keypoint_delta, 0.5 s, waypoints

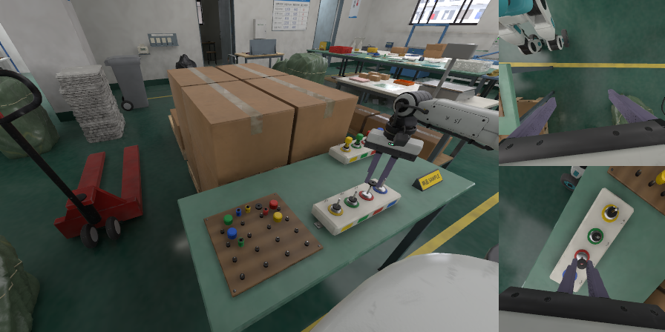R 415 422 491, 0 100 0, -76 0 65, 23. L -479 247 0, 0 100 0, -82 0 -58, 128. Base. Camera 528, 0 59 81, 100 0 0

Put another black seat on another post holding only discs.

R500510500496499503504499496 L500500500 B500500500
